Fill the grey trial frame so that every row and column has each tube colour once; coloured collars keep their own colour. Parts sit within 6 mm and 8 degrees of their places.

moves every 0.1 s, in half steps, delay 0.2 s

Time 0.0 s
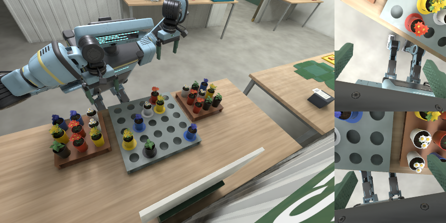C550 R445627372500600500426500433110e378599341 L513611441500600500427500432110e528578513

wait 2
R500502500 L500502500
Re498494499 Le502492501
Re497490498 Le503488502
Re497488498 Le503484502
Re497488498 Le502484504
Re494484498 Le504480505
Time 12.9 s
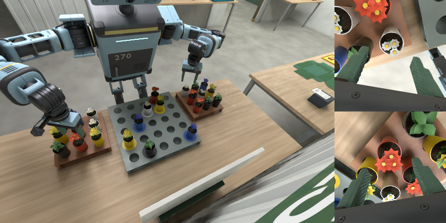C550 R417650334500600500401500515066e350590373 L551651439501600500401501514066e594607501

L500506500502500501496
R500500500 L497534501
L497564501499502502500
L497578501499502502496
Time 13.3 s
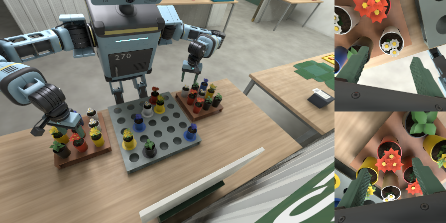C550 R417650334500600500401500515066e350590373 L550652439500600501401500514062e594607501

L500578500500500500500
L500564500
L500546500
L500524500
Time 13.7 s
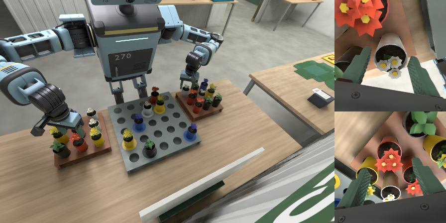C550 R417650334500600500401500515066e350590373 L550669439500600501401500515058e593612502

hold
L500500500
L500500500500500500496
hold
hold
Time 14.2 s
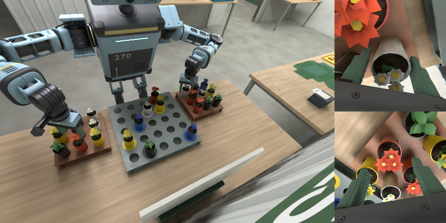C550 R417650334500600500401500515066e350590373 L550673439500600501401500515058e593614503

L500500500500500500496
hold
L500500500500500500496
hold
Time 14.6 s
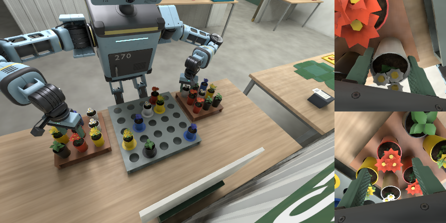C550 R417650334500600500401500515066e350590373 L550673439500600501401500515050e593615503

L500500500500500500496
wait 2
L500476500
L500450500
L500428500e506470496
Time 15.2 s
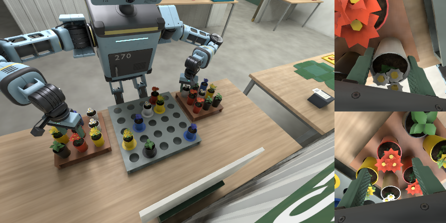C550 R417650334500600500401500515066e350590373 L550673439500600501401500515050e593615503

L497420501e506468492
L487434496
L470460492
L447478485
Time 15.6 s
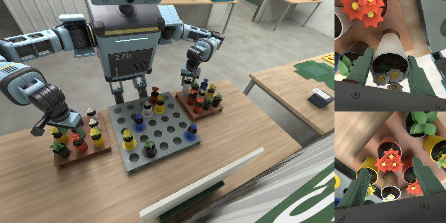C550 R417650334500600500401500515066e350590373 L550657439500600501401500515050e594609502

L428486479
L417494475
L414502476e479514396
L419510479e476502404
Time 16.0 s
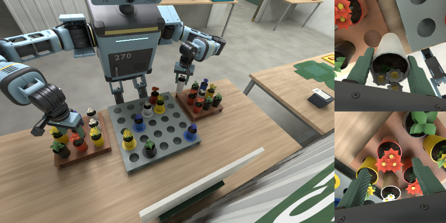C550 R417650334500600500401500515066e350590373 L537653435500600501401500515050e593612488

L429516481e471508417
L449526486
L471530491
L488520497
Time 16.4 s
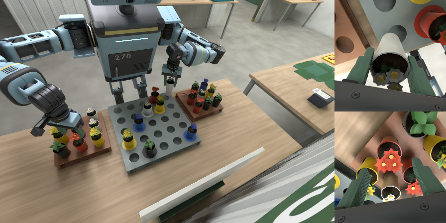C550 R417650334500600500401500515066e350590373 L520656431500600501401500515050e588614467

hold
hold
L500500500
R500506500500500500496e503494499 L500502500
R502532496 L499512497
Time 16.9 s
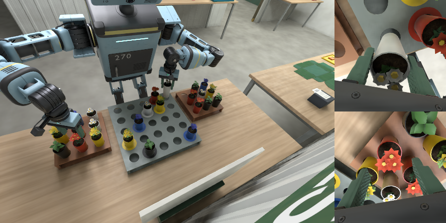C550 R417650334500600500401500515066e350590373 L517659430500600501401500515050e585618463

R503558495500500500496 L499524497501498498500
R501578498500500500496 L498542499
R501578498 L499552497
R500564500 L500548500
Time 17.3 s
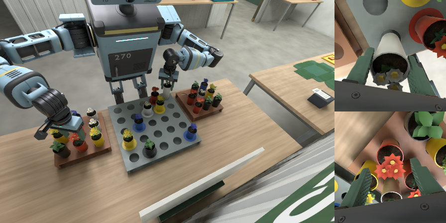C550 R417657333500600501401500515062e351591373 L517662430501600501401500514050e585619464

R500546500 L502536501
R500524500 L500518500
hold
hold
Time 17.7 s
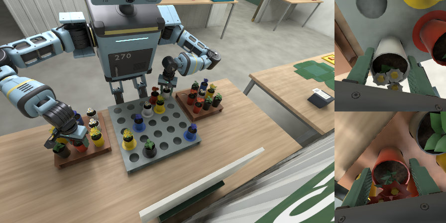C550 R418672333500600500401500515058e353596371 L517673429501600501401501514050e584625466

R500500500500500500496 L500500500500500500517
hold
R500500500500500500496
hold
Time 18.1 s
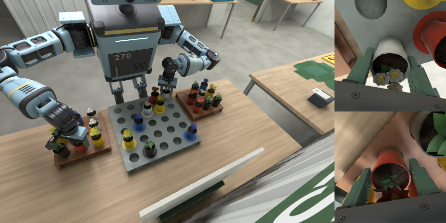C550 R418672333501600500401501515054e353596371 L517673429501600501401501514052e584625466

R500500500500500500496
hold
R500500500500500500496
hold
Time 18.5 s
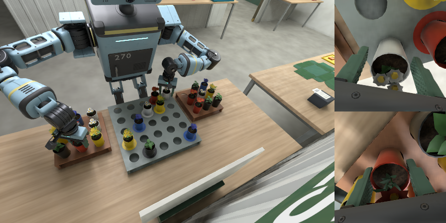C550 R418673333500600500401500515050e353596371 L517673429501600501401501514067e584625466

hold
R500476500 L500470500
R500450500e496478503 L500440500
R500428500 L499416502e507450477
R500414500 L502410501e511426477
R500404500 L513432495e512434493
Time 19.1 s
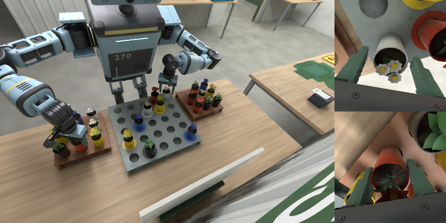C550 R418667333501600500401500515050e352594372 L517667429501600501401501514067e584622465

R503402499 L526462488
R514402498 L541478480
R529406494 L553484472
R551420491 L562488468
